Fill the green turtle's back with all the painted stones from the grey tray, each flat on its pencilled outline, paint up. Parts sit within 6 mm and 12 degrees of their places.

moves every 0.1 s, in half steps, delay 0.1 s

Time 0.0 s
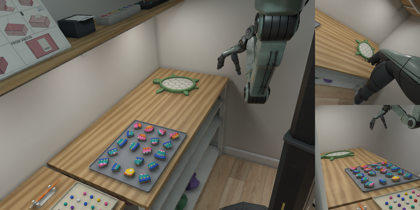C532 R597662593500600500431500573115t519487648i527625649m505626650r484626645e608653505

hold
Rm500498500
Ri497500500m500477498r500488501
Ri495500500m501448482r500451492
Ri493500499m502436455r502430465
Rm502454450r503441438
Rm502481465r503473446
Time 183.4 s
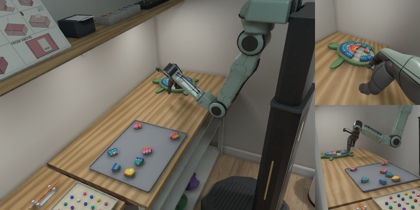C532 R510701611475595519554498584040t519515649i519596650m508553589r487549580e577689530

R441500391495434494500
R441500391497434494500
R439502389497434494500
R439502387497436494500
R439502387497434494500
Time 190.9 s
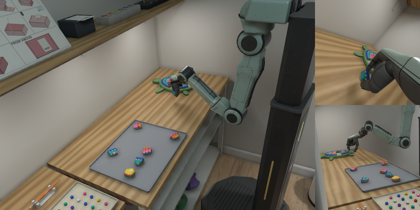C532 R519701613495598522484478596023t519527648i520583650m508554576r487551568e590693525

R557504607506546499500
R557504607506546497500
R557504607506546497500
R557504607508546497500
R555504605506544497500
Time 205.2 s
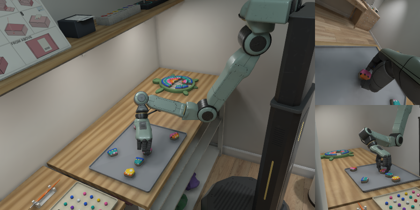C532 R472715489490599497512498401018t520529648i521580650m508552586r486548576e552681518

Rt501516497m500500496r500500497
R500492500m500500496r500500497
R500484500m500500496r500501497
R500472500
R502462502m500500496r500501497
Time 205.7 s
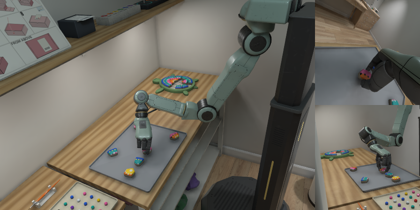C532 R472712489490599497512498401018t520529649i520580650m509553580r486549572e552681518

R505458514498508500500
R509462529498518500500m500501497r500501497
R515470547498530498500
R520480562496540498500
R526490578496550500500m500501499r500501499
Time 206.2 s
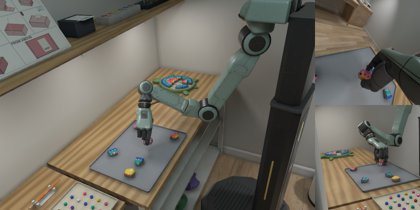C532 R475703499489599497490496401019t520529649i520580650m509554577r486551568e557683522

R531496591496558500500
R532496597496562500500
R532496597496564502500
R531496595496564504500
R531496595498562504500
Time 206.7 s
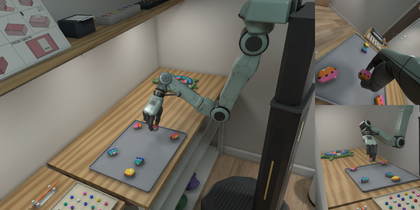C532 R484702525486599499436490423019t520529649i520580650m509554576r486551567e577690525

R532496597498562502500
R532496597498562502500
R529496596498564504500
R529496596500564504500
R531498595502564504500
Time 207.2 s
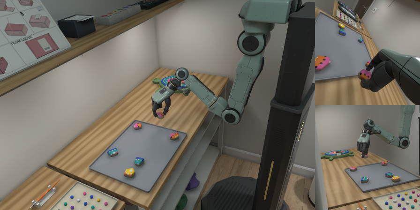C532 R492700552484599505405486473019t520529649i520580650m509554576r486551567e590693523

R529498596503564506500
R529498596503564506500
R530498598502562504500
R530500598504562504500
R527500596504564504500
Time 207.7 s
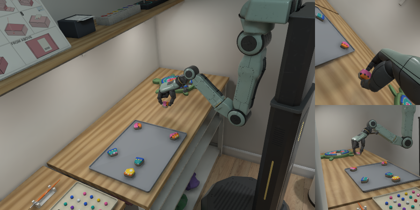C532 R501700579485598514407481532019t519529649i520580650m509554576r486551567e596693520

R527500596504564504500
R527500596506564503500
R527502596506564503500
R528500598508564501500
R528500598508564501500
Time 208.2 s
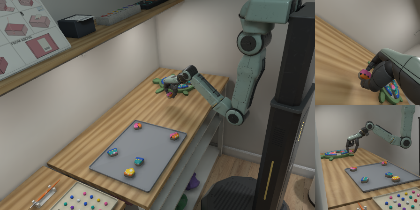C532 R510700606493597524442477578019t519529649i520580650m509554576r486551567e592693523

R526500598506564501500
R524502596506564499500
R526502598508564499500
R526502598508564497500
R524502598508564497500
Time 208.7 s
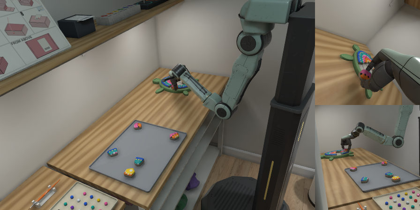C532 R518701633508596528498472596019t519530649i520580650m509554576r486551567e578689536

R521502592508558497500
R520504584506554497500
R520502576504550498500
R517500569504544496500
R514500565504540496500
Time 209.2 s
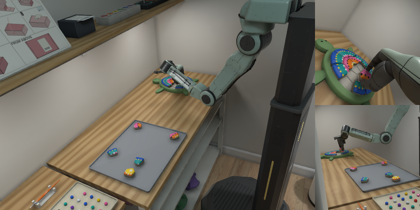C532 R525702656523594524543468584018t519530649i520580650m509554576r486551567e562677555

R514502559504538498500
R511500551504532498500
R510500545502528498500
R510500541502526498500
R510500537502524500500
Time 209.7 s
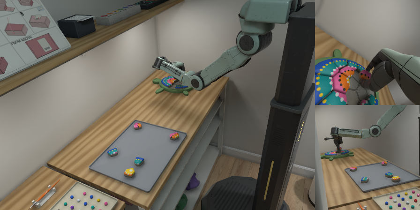C532 R529703669532593518566465566018t519530649i520580650m509554576r486551567e551660572

R509500527502516500500
R503498512
R500498502500502500500
hold
Rt502515497
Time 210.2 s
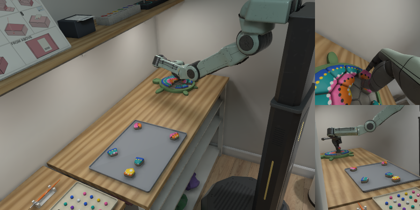C532 R530702673533593516571464560018t519530649i520580650m509554576r486551567e548652578

hold
hold
hold
R500510500500494500500
R500520502500492498500
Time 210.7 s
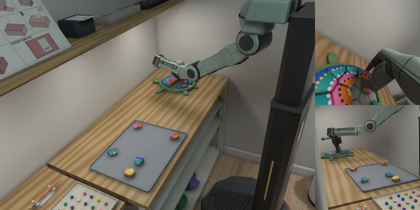C532 R530703673533593516570464562018t520530649i520580650m509554576r486551567e548653577

R502524502498494498500
R500522500498496500500
R500520500500498500500
R500516500
R500510500
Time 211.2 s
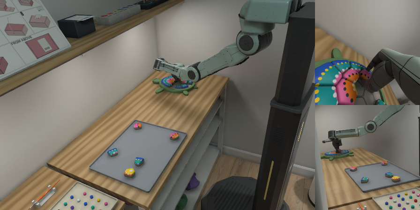C532 R530709674533593517568464564018t520530649i520580650m509554576r486551567e548654577

R500506500
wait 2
R500502500t501508498i501492498
Rt500499500i500499500
R502502502i500501500
R504500504
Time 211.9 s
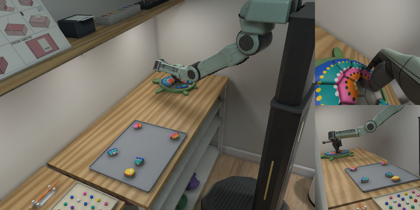C532 R530710674533593517568464564021t520528649i520580650m509554576r486551567e548653577

R504496504t500501500i500501500
R502486502t500499500i500502500
R502466500t500496500i500506500m500499506r500498505
R500454496500498500500t500493500i500509500m500498509r500499506
R492462483500490500500t500491500i500510500m499498509r500499506
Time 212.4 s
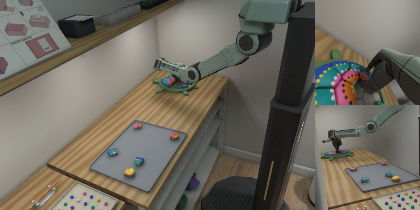C532 R530705674533593517568464564024t520526649i520585650m509553579r486550570e550655576

R485476465500484502500t500489500i500510500m499500507r500499507
R483488453498478502500i500508500m500500505
R483492447498474500500t500496500m500500503r500499504
R485494445498470500500
R482496439498466502500r500500501
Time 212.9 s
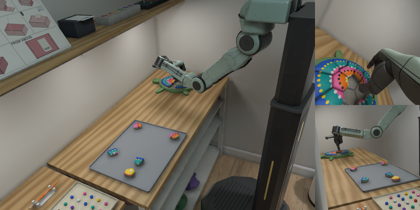C532 R526700663528594522555466577042t520514649i520598650m508552589r486549579e557671562

R481498432498464502500r500500501
R479498428498462502500
R476498422496456502500
R473500410494450503500
R472500402494446503500
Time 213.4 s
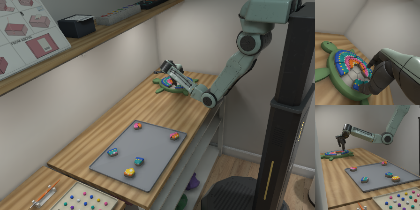C532 R520699644516595528522469592042t520514649i520598650m508552589r486548580e570685543

R468500395494440503500
R465500389494438501500
R465502387494436501500
R463502389492436501500
R463502389492436501500
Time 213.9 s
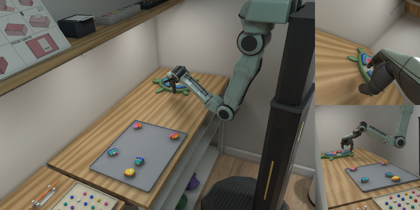C532 R510699613499596528467473591042t520514649i520598650m508552589r486548580e588692526

R463504387492436499500
R463504387492436499500
R461504389490434499500
R461506389492434497500
R461506389492436497500
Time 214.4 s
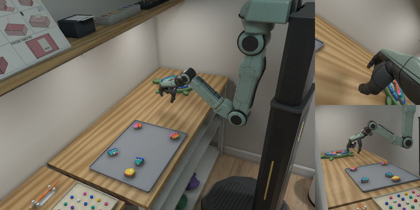C532 R500699582487597518420479556042t520514649i520598650m508552589r486548580e597693519

R461506387491436495500
R459506387493434495500
R459508387493434495500
R459508389493436495500
R459506389495436494500
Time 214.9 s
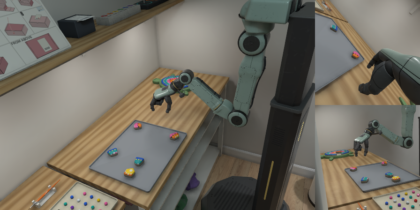C532 R489701551485599506401485501042t520514649i520598650m508552589r486548580e593693520

R459508387497436494500
R457508388497434492500
R457508388497434492500
R457508386497436492500
R457510386499436494500
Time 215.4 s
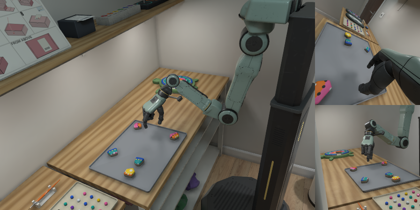C532 R479702519490599498418491443042t520514649i520598650m508552589r486548580e576690522

R459510385499436494500
R459508385499436494500
R457506386501436494500
R459504389504440496500
R467500405502448498500
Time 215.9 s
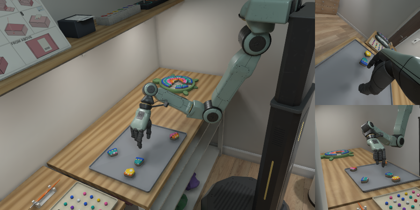C532 R468705488497600497465496406042t520514649i520598650m508552589r486549580e552681516

R474500424502458498500
R481508446502470498500
R486512463500480498500
hold
R498502498
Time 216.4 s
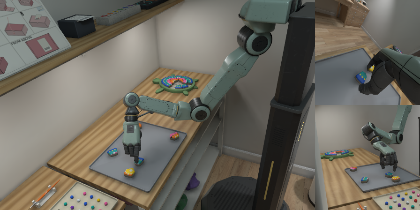C532 R463707471500600499496499400042t520514649i520598650m508552589r486549580e541673510

hold
R500498500
R500498500500500500500
hold
hold
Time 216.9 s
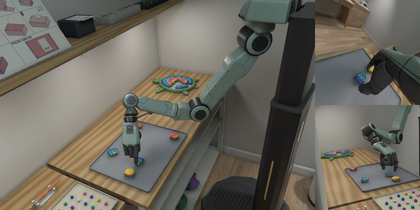C532 R462707471500600498496498400042t520514649i520598650m508552589r486549580e541674510

R498514500t500503500i500498500
R498530500500498500500t500505500i500496500
R500536498i500496500
R500532500t500504500i500495500
R500522500t499504500i499495500
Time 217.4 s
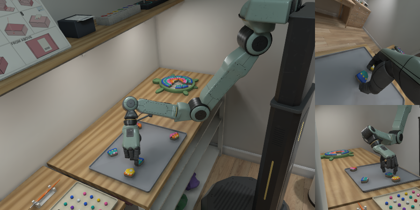C532 R462713471500600498497498400036t520519649i520594650m508552589r486549580e542674510

R500512500t500504500i500495500
Rt500504500i500494500
R500502500t500504500i500494500
Rt500504500i500494500
Rt500501500i500498500
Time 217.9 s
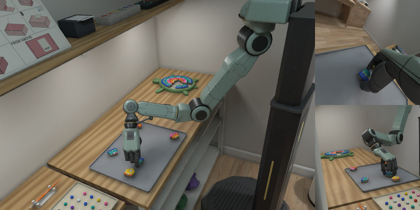C532 R462715471500600498496498400026t519524649i520586651m508552589r486549580e542674510

Rt501506499i501493499m500500499r500500499
Rt501512497i501488497m500500496r500500496
Rt501516496i502484496
R500492500m500500496r500500496
R502484500t501517497i502484497m500500496r500500497
R500470500m500500496r500500497
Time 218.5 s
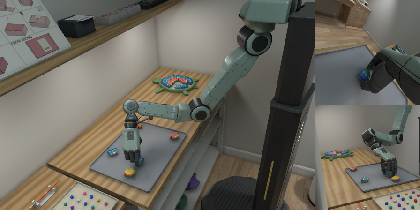C532 R462714471500600498496498400024t519525648i520584650m508552584r486549574e542674510

R502462504500502500500m500500496r500501497
R508458517500506500500
R515462533498508500500t502516497i502484496m500500496r500501497
R523468552496514500500
R531478571496520498500m500501497r500501497
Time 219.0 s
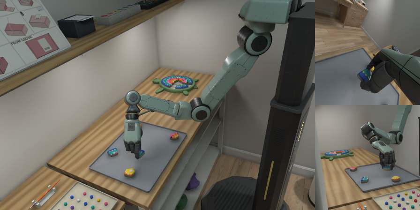C532 R465704478499600497489497401024t519525648i520584650m508552578r486550570e545676514

R539488591498526498500
R545494606498530500500
R547498612498532500500m500501499r500501499
R549498612498532500500
R549496610498532498500
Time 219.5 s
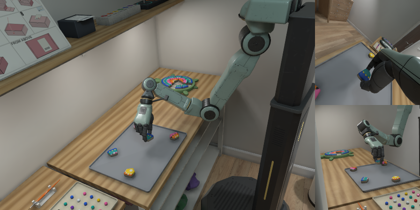C532 R477702506497600494462493408025t519525648i520584650m508554575r486551568e561685524

R549496610500532498500
R547496612500532500500
R547498612500532498500
R547498610502532498500
R547498612504532498500
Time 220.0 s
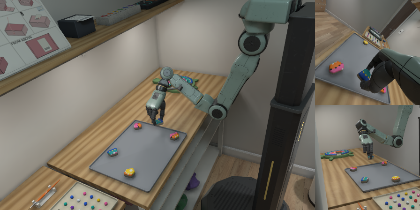C532 R490700537495600494435492424025t519525648i520584650m508554575r486551568e574689531

R547498612504532498500
R547498612502532498500
R547500612502532496500
R547500612504532496500
R547500612506532495500
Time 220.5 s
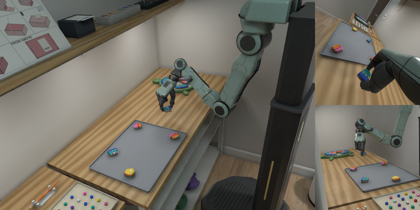C532 R504700567495600496415494447025t519525648i520584650m508554575r486551568e581689537

R545500612503534494500
R545500612503534494500
R547502612503532494500
R545502612503532494500
R545502614503532492500
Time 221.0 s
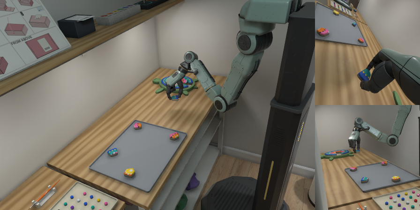C532 R517701598499600498403499476025t519525648i520584650m508554575r486551568e583687547

R545502614503532492500
R545504612503532492500
R545504614503534490500
R546504616503534490500
R545504614501532490500
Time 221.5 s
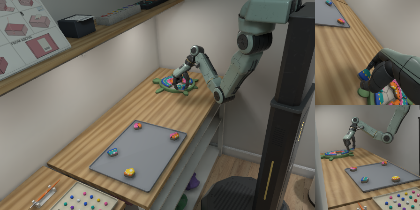C532 R530702629507600498400507507025t519525648i520584650m508554575r486551568e584681561

R543504612501532490500
R538502599501528490500
R532502581501522492500
R524502562501518494500
R516504543502512496500
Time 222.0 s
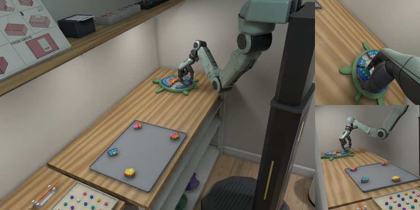C532 R540703653513599493406515530025t519525648i520584650m508554575r486551568e585673575

R506502523502506498500
R501500508502502498500
hold
hold
hold
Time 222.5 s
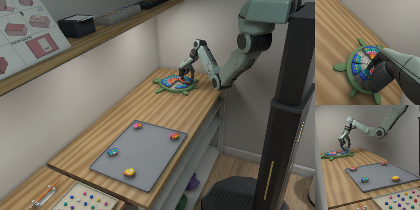C532 R541703656515599494407516533025t519525648i520584650m508554575r486551568e584672576

hold
R500510500502502500500t500516497
R498520500
R498524498500502500500
R500524500500502502500
R500520500
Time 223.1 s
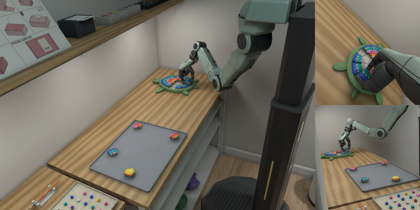C532 R541708656514599494407516534025t518525648i520584650m508554575r486551568e585673575

R500514500
R500510500
R500508500
hold
R500502500
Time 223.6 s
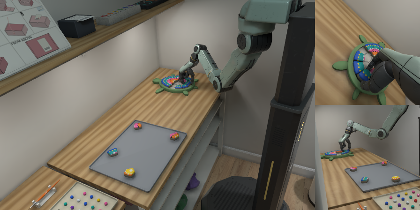C532 R541711656514599494407515535025t518525648i520584650m508554575r486551568e585674574

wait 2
Rt502512498i502488498
R500502500t501504499i501496499
R502500498t500499500i500501500
R502498498
R502492500t500499500
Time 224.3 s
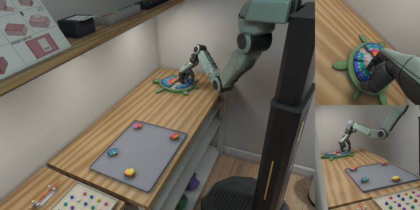C532 R541711656514599494407515535027t518524648i520586650m508554575r486551568e585674573

R502486500i500501500
R502472500t500497500i500504500m500499502r500499502
R498462496t501494500i500507500m500499507r500498506
R490462485500496500500t501492500i500509500r500499506
R483472468500490502500i500508500m500500507r500499507
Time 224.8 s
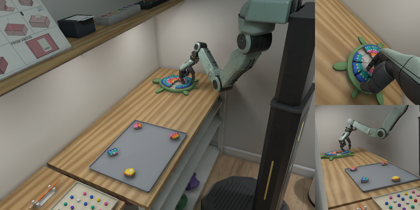C532 R541705655514599495407515534034t519519649i520591650m508553580r486550572e585673574

R475480446500482504500m500500507r500499506
R469484427501478506500m500500506r500499505
R461490407501472508500m500500504
R455494392501466508500
R452498384499464508500
